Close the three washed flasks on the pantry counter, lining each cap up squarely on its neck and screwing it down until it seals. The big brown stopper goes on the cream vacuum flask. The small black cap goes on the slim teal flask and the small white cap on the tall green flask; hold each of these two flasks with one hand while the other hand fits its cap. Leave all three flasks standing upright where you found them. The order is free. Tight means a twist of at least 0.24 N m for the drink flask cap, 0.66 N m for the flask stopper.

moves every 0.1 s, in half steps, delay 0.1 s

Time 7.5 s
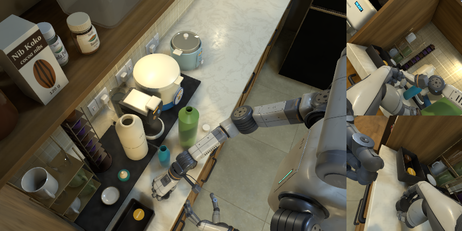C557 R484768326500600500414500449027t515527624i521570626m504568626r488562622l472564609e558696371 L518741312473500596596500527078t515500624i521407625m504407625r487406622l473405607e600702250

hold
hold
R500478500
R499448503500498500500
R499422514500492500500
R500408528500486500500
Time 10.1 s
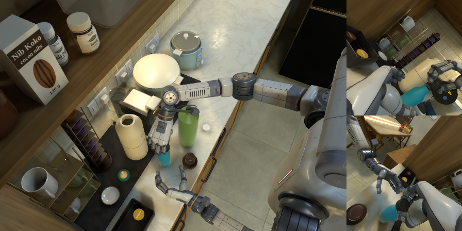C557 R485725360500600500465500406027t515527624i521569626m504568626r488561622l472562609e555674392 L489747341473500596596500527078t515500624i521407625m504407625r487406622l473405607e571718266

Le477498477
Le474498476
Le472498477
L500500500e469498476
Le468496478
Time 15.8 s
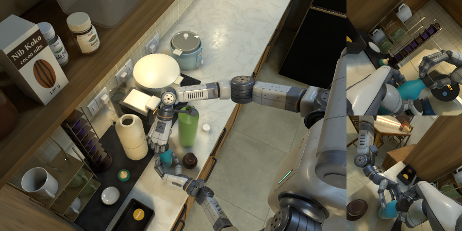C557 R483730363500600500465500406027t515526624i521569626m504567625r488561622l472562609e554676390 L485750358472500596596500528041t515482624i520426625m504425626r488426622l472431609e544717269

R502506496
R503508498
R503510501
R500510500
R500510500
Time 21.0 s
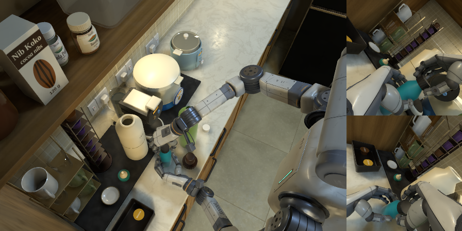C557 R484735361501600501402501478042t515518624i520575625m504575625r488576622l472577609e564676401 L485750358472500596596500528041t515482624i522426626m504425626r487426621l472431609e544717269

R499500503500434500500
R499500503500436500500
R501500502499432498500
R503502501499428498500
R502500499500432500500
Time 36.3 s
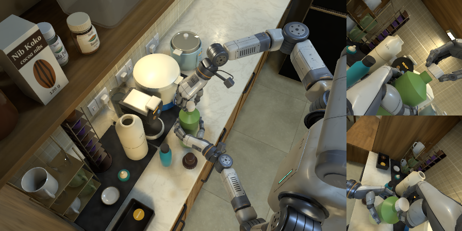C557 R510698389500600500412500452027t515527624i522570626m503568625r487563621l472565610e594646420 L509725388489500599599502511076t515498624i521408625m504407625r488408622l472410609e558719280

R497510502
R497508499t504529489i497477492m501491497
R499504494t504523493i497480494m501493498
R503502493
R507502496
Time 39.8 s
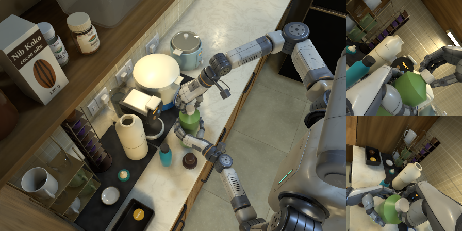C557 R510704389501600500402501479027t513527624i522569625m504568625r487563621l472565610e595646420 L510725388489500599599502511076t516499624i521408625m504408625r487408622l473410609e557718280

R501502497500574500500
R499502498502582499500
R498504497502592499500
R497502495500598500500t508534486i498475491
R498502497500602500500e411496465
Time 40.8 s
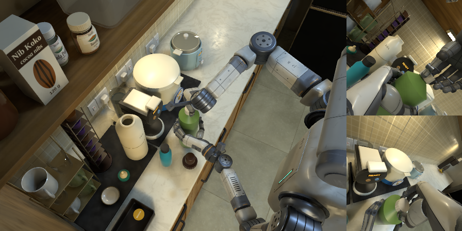C557 R509704389501600500491500600027t514527624i522569625m504567625r487563621l472565610e565645407 L509725388489500599599502511076t516499624i521408625m504408625r487408622l472410609e557718280

R496502500502600499500t508532488i498476492e444472435
R496502500501574502500t504516496i498488497m500496499
R496502500501536502500t500499500i500501500m500501500
Rt500498500i500502500m500502500r500503500l500503500 Lt499458495
Rt501496500i501504500m500504500r500505500l500505500
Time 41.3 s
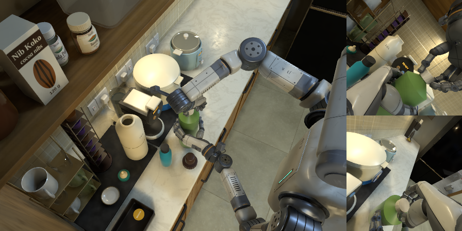C557 R509704389501600501550499586030t513525624i522570626m504569625r487563621l472565610e553639394 L509725388489500599599502511076t516499624i521408625m504408625r487408622l472410609e557718281

Rt502492500i500507500m500507500r500511500l500511500
Ri499506500m500508500l500511500
Rt501496500i499501500m500505500
Rt501500500i499498500m500499500
R500498500498476501500r500501500
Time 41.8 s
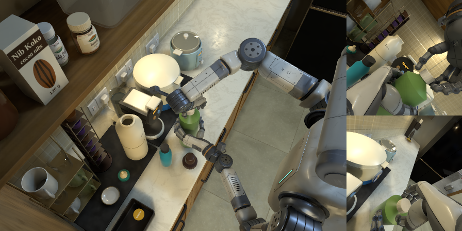C557 R508705389501600501550499586045t515517624i522576626m504577625r487574621l472577610e553639394 L510725388489500599599502511076t516499624i521408625m504408625r487408622l472410609e558718280

R502498499498438501500 Lt499458494i500522500
R503500501499412498500e541472536
R503500501499406498500
R502500499499406498500
R502500499498406501500l500499500e566484547
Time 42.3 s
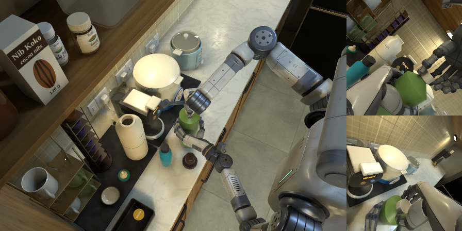C557 R509705389501600500487500599041t515518624i521575626m504575625r487575621l472578610e561635401 L509725388489500599599502511076t516499624i521408626m504408625r487408622l472410609e557718280

R502500499498406501500
R503500498499406498500
R503500501499404498500e578506539
R503500501497406499500
R503500501498412501500
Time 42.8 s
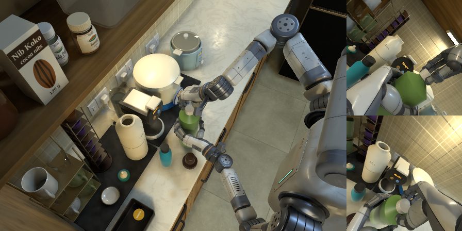C557 R509705389502600500414501552041t515518624i521575626m504575625r487575621l472577610e580633413 L509725388489500599599502511076t516499624i521408626m504408625r487408622l472410609e557718280

R503500501500422500500e545498512 Lt498459494
R500500500500428500500
R498500501498434501500
R499500503498438501500
R499500503501442502500e508534509
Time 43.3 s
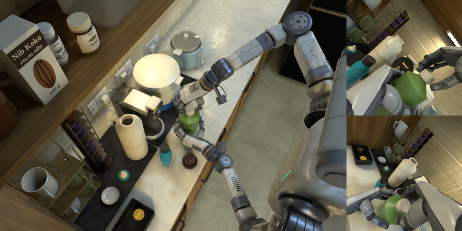C557 R509705389502600500401502485041t515518624i521575626m504575625r487575621l472577610e591634417 L509725388489500599599502511076t515499624i521408626m504408625r487408622l472410609e557718280

R500500500501458502500
R502500499500480500500
hold
Rt500502500i500497500m500498500r500498500l500499500
Rt500512500i500487500m500489500r500488500l500489500
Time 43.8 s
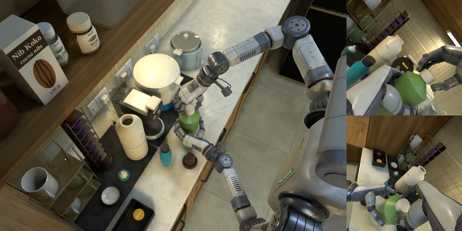C557 R509704389501600500408501461041t515518624i521575626m504575625r487575621l472577610e593639419 L509725388489500599599502511076t515499624i521408626m504408625r487408622l472410609e558718280

Rm500489500
Rt500511500i500497500m500489500r500490500l500489500
Rt501509498i499494498m500500499r500497500l501496499
Rt502524492i499487495m500497497
Rt503532488i499481494m501494496
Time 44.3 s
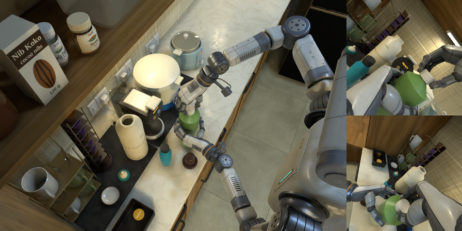C557 R509704389501600500408501461029t515524625i521568626m504568626r487563621l472564609e592639419 L509725388489500599599502511076t515499624i521408626m504408625r487408622l472410609e558718280

Rt502525491i499484495l500501500
Rt502526491i499480494m501490497r500498500l500498500
Rt503527491
Rt503528490
Rt503529490i498479494m500490497
R500500500500518500500t503530489
R500502500502542499500e502492499
R499502498502556499500t504532488i498479493m501489497e498506501
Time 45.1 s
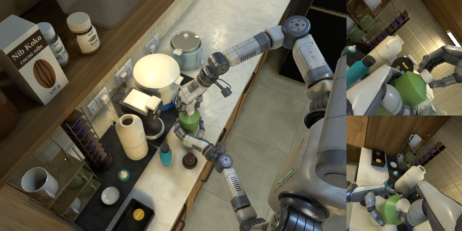C557 R509704389501600500406501466027t515526624i522568626m504568625r487561621l473562609e593639419 L509725388489500599599502511076t515498624i521408626m504407625r487408622l472410609e558718280

R499502498500566500500i498478493
R498500501500572500500t505534486i498477492m501488496
R497500499500578500500t506536485i498476492
R497500499500584500500
R497500499500586500500i498476491
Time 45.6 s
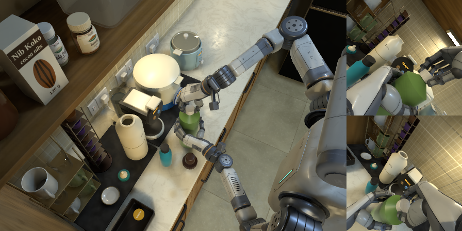C557 R509705389501600500404501527027t514526624i522568626m504569626r487561621l473562609e589639418 L510725388489500599599501511076t515498624i521408626m504407625r487408622l472410609e557718280

R497500499500584500500e427490469
R498500501502574499500
R498500501502558499500
R498500501500548500500
R498500501500542500500
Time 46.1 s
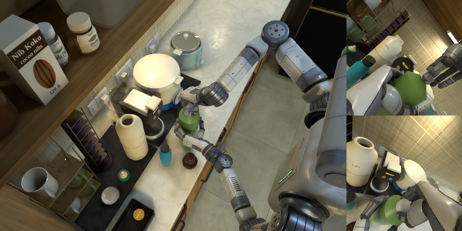C557 R509705389501600500444500583027t514526624i521568626m504569626r487561621l473562609e573638411 L509725388489500599599501511076t515498624i521408626m504407625r487408622l472410609e557718280

R498500501500542500500
R498500501500542500500e467500476
R498500501500540500500
R500500500502540499500
R501500502502542499500
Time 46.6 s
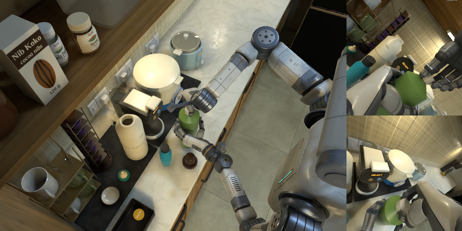C557 R508705389501600500480500598027t514526624i521568626m504569626r487561621l473562609e564639405 L509725388489500599599501511076t515498624i521407626m504407625r487408622l472410609e557718280

R498500501500542500500
R498500501500542500500e477496477
R501500502500542500500t511536485m500486495e477484474
R501500502500542500500e477488474
R501500502500542500500e478484471
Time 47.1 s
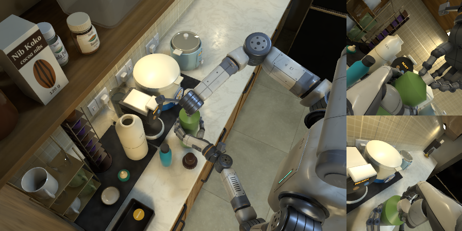C557 R508705389501600500518500598027t509527624i522567626m504570626r487561621l473562609e558639399 L510725388490500599599502510076t515498624i521408626m504407625r487408622l472409609e557718280

R501500502500536500500t514536485i498477492m501485494
R500500500500524500500
R500500500500496500500t517536485 L500500500500500500500
hold
hold
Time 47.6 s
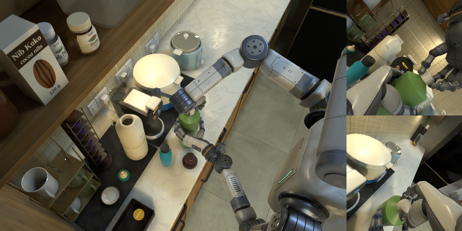C557 R508705389501600500538500592027t509527624i522567626m504570626r487561621l473562609e555637396 L510725388491500600600502509076t515498624i521408626m504408625r487408622l472409609e557718280

hold
Lr501507501l499501500
Rt513528490i499482494m500489496 Lt499469498i500517500m501510499r501505501
Rt505510498i499494499m500496499 Lt499489501i500506501m500503500r500502500l500501500
Rt500499500i500501500m500501500r500501500l500501500 Lt500501500i500499500m500499500r500499499l500499500
Rt500497500i499503500m500503500r500504500l500504500 Lt499503500i500497500m500496500r500496499l500497499
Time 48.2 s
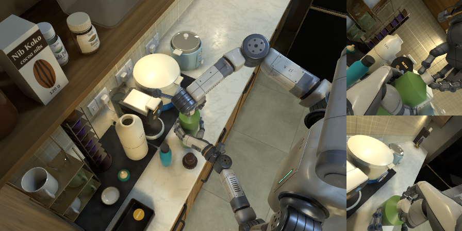C557 R508705389501600500536500593028t510526624i522567626m504570626r487561621l473562609e555637396 L510725388491500600600502509077t515499624i521408626m504407625r488408622l472410609e557718280

Rt501496500i500505500m500505500r500506500l500506500 Lt499504500i500495500m500494500r500494500l500494498
Rt504488500i499512499m500512499r500516500l500513501 Lt500512499i500487498m500487500r500487500l500488495
Rt504491500i499510499m500509499l500514500 Li500491499m500491500r500490500l500491496
Rt503495500i499505499m500502499 Lt500506499l500492496
Rt502500500i500499500m500497500
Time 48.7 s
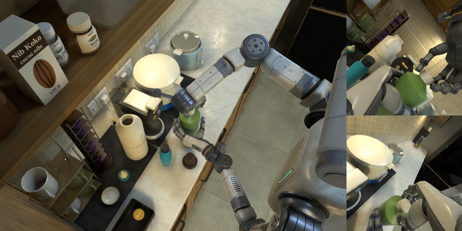C557 R508705389501600500537500593049t513516624i521579625m504581625r487575622l473575610e555637396 L510725388490500600600502510096t515511623i521395624m504396626r487396622l473401605e557718280

Rl500502500
R500494500 L501500495
R500464496500496500500e506468494 L502500461
R498432489500490500500t501494500i500506500m500506500r500506500l500506500e509444488 L506500424t500503498i500493496m500493496r500493497l499494496
R497432472500480500500t501482500i500518500m500518500r500518500l500515498e511446487 L514494403t500512494i500485491m500488493r500485491l500487490
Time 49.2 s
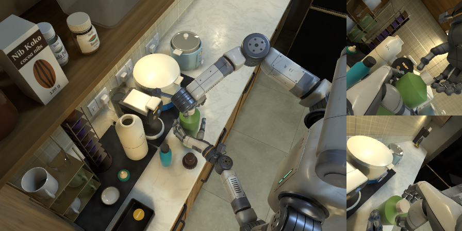C557 R508702389501600500536500593047t514516624i521578625m504578625r487578622l473581609e556635395 L510725385490500600600502510096t515512623i521395625m504395626r487395622l472397603e558719277

R497450457500470500500t500480500i500518500m500520500r500520500l500517496 L518486398t502514492m500487492r500486492
R496466451500466500500t500485500i500514500 L520476401t501511493m500491494
R494474452500464500500r500506500l500505498 L518470407t499504497m500495497
R495484454500464500500i500503500m500502500 L491472419t499501499l499497497
R496490455500464500500 L455480434
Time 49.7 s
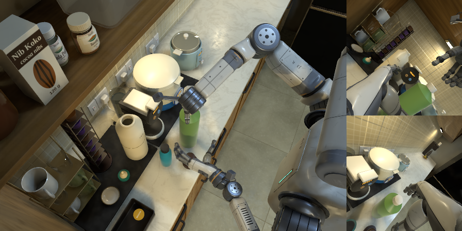C557 R508689378501600500510499599089t515495624i521599626m504598625r487599622l472599605e557625392 L515720358490501600600502510096t516526615i521381616m504380617r487380613l473386595e564715251

R497496460499464498500 L422494463502502499500
R497500464497464499500 L403506491
R499506468498464501500 L396512502500502500500
R500512469498464501500 L397514504
R501518471500464500500e503498501 L396512502
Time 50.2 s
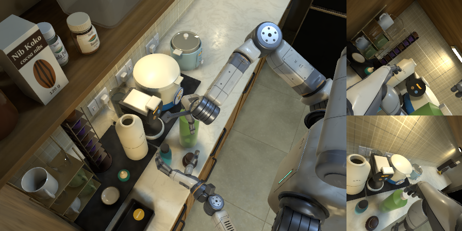C557 R507688368500600500476500597090t515494624i521600626m504599625r487600622l472599605e557623391 L494719349492500600600501508096t515526615i521380616m504380616r487379613l473386595e552712245

R502524473500464500500 L395510505500502500500
R502526476500466500500 L399506507499504498500
R504530479500466500500 L397500508499504498500
R505536481500464500500 L397498508501504497500
R504540484498464501500 L406496508501504497500
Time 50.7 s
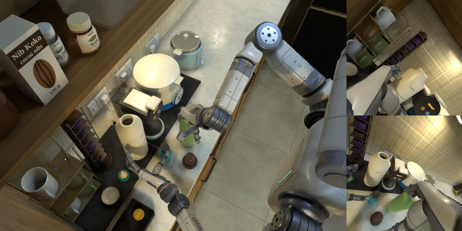C557 R508694361500600501445500583090t515494624i521600626m504599625r487600622l472600605e558624392 L466721351495500600600501505096t515526615i521380616m504380616r487379613l473386595e528706251

R503544486498464501500 L430496505499504498500
R506548487499464498500 L459498502
R507550489500464500500e502522515 L483500499
R506554491500466500500e501524513 L496498500
R508562493500464500500e502530515
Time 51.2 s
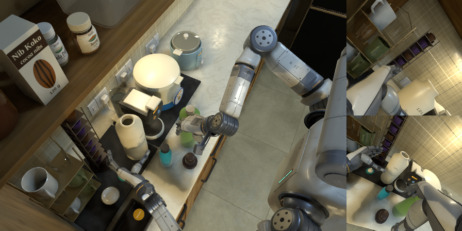C557 R509707357500600500420500560090t515494624i521600626m504599625r487600622l472600605e558630397 L450720351498500600600500502096t515526615i521380616m504380616r487379613l473386595e514697256

R508568498500464500500e504538519
R509574504498464501500e508544521
R510582505498464501500e510552524 L500500500
R511588507500464500500e519576531
R511590510500464500500e533594536 Le502500499
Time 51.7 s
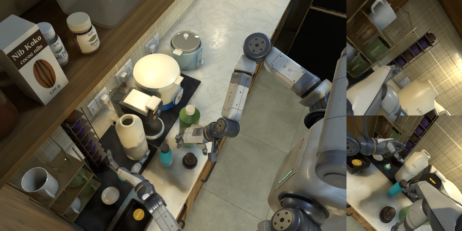C557 R511726357500600500405500530090t515494624i521600626m504599625r487600622l472600605e559641402 L450720351497500600600500503096t515526615i521380616m504380616r487379613l473386595e514698257

R510586513498468501500e539590530
R509580511498470501500e533570520
R507554508501478502500e522546510
R505530504501488502500e515528505
R501512502e508514502
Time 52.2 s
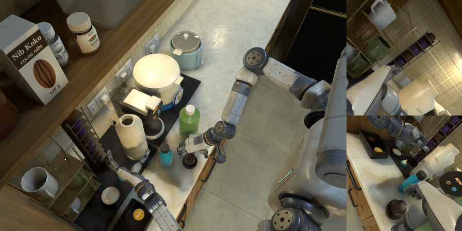C557 R513748359500600500400500501090t515494624i521600626m504599625r487600622l472600605e567662408 L451721352497500600600500503096t515526615i521380616m504380616r487379613l473386595e514698257

R500504500500498500500e503506501
hold
hold
hold
hold
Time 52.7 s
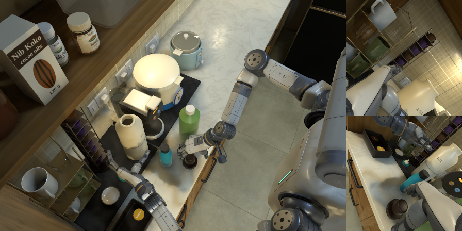C557 R513749359500600500400500499090t515494624i521600626m504599625r487600622l472600605e568663408 L450720352497500600600500503096t515526615i521380616m504380616r487379613l473386595e514698257

R486532511 L500510531502502499500
R474562518 L500518561
R481576514e493546481 L499514580500502500500
R494568506e495546480 L499506580
R502550499e500536484 L500500570
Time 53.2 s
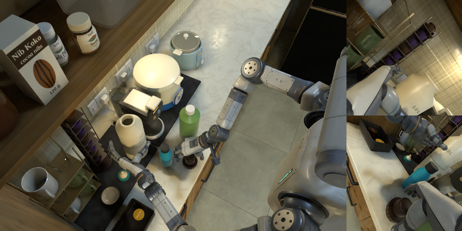C557 R510762362500600500400500499090t515494624i521600626m504599625r487600622l472600605e567670406 L450723364499499600600500501096t515526615i521380616m504380616r487379613l473386595e513699267

R502534499 L502500557
R500516500 L499500540
R500506500 L498500524
L499500510
L499500503
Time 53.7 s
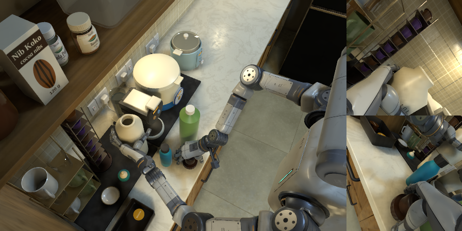C557 R510768362500600500400500499090t515494624i521600626m504599625r487600622l472600605e567676403 L450723376499500600600500501096t515526615i521380616m504380616r487379613l473386595e513698282

hold
Rt500506500i500495500m500494500r500495500l500497502 Lt500498502i500506504m500506504r500506504l499506505
Rt500512500i500489500m500488500r500489500l500491504 Lt500488507i500512508m500512508r500512508l499511508
Rt500512500i500489500m500488500r500489500l500490504 Li500512508m500512508r500512507l500513509
Rt500511500i500490500m500488500r500489500l500489502 Lt500490505i500514506m500512505r500513505l500505503
Rt500511500i500489500m500488500r500489500l500488501 Lt500501500i500502501m500513502r500513502l500499500
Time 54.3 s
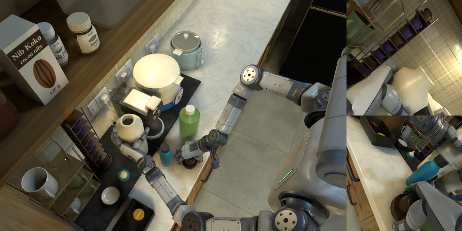C557 R510768362500600500400500499070t515505625i521590626m504589625r487590622l472592608e567676403 L450723376499500600600500501096t515518620i521389622m504389623r487389620l472395602e513698282

Rt500504500i500490500m500499500r500494500l500495500 Lt500506495m500512500r500511501
Rt500514499i500497500m500498499 Lt501495501i499503501m500501500r500501500l500501501
Rt501530496i499491499m500494498l500502500 Lt501470508i499514504m500500501r500499500l500501500
Rt503541491i499484498m500490498 Lt500454509i499520505m500503501
Rt503537492i499481498m500487498 Lt500454506i500520504m500509501r501506501l500503502
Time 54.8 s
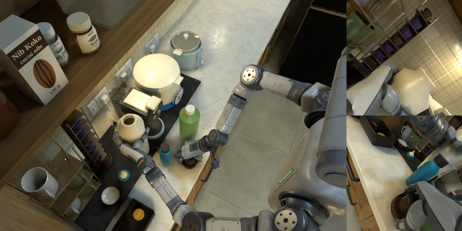C557 R510768362500600500400500499061t515510624i521586626m504586625r487581622l472583609e567676403 L450723376499500600600500501096t516518620i521394624m504398625r487398621l472396602e513698282

Rt503537491i499476497m501483497r500498500l500497500 Lt500459504i500521505m501512501r501508502l499504502
Lt499461503i500522505r501509502
Lt498462503i500523505l499501501
Rr500498500 Lr500507501l499497498
hold
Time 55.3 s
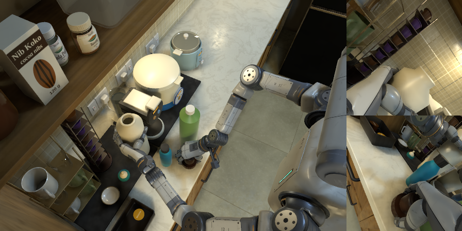C557 R510768362500600500400500499059t516512625i521586626m504586625r487580622l472581609e567676403 L450723376499500600600500501096t516512623i521393624m504398626r488398622l472397603e513698282

Rt502537490r501494499 L500498500t497461503l500499500
L499486498l500499499
L500472496
L500458484
R502494499t501538490r500497500 L502454468t501462503r501509502l500499500
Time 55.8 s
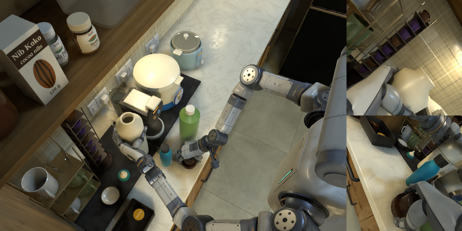C557 R510768362500600500400500499059t516512624i521586625m504586625r488578622l472581609e567676403 L450720376499500600600500501096t513512623i522393624m504397626r487397621l472395601e513698280

R503466498500498500500 L503456451
R508436498500494500500 L506456440
R527418491500484500500 L509454429t502463503l500503502
R546410484500472500500e533440539 L513454424
R556408480500464500500 L525460422
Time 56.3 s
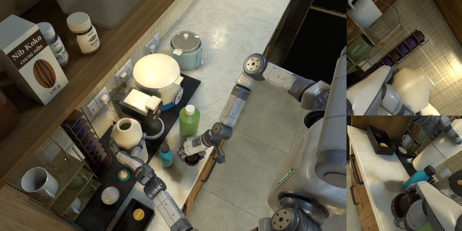C557 R514754360500600500400500490059t516512624i521586625m504586625r487579622l472581609e569668408 L452709360499500600600500501096t514512623i522393624m504398626r487397621l472395602e517702263

R556410477500462500500e540434532 L538470421
R547416476499462498500e538444524 L550482425
R534420475499462498500e528442516 L560492433e532506464
R519424474500462500500e516438507 L566506446
R509426476500462500500e506436499 L571516455
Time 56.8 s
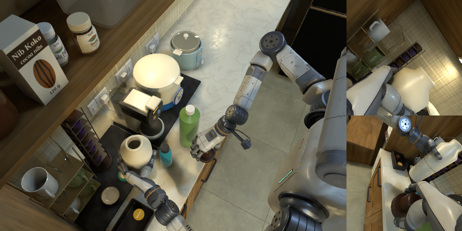C557 R526730354500600500410500456059t516512624i521586625m504586625r487579622l472581609e579651416 L464704341499501600600500501096t515512623i522393624m504398626r487397622l471395602e532706246

R499430475499462498500t500538490e497436490 L568526470503500501500
R492432475499460498500e487432482 L565530484t499464503i499522504m501513500
R481434476500462500500e486442481 L559534493
R474434476500462500500e484460482 L553534496t498464503i499524505r501509502
R467438473500462500500 L546534495
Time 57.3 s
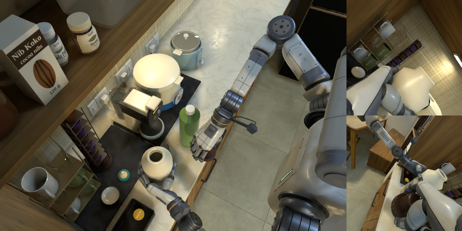C557 R524712348500600500431500428059t515512624i521586626m504586625r487579622l472581609e578634413 L481712334499500600600500501096t515512623i521394624m504397626r487397622l471395602e544705234

R460440473500462500500 L540532497
R450444472500462500500 L527534498
R441448472500462500500 L514534501
R424452471500462500500 L505532501
R412454471500462500500 L503528501
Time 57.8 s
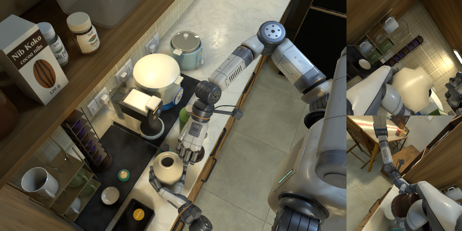C557 R510696340500600501461500408059t515512624i521585626m504586625r487579622l472581609e568635407 L489722334499499600600500501096t515512623i521393624m504398626r487397622l471395602e546704232

R412458474500464500500 L500520500
R418462477500468500500e428510420 L500516500t498470504i499521505m501511501r501508501l501501501
R439472483500476500500e449506431 L500510500t499488503i500509503m500505501r500503501l500501500
R462484491501486502500e469504453 Lt499500500i500499500m500499500r500499500l500499500
R480494498501494502500e485500476 Lt499501500i500498499m500497500r500497500l499496498
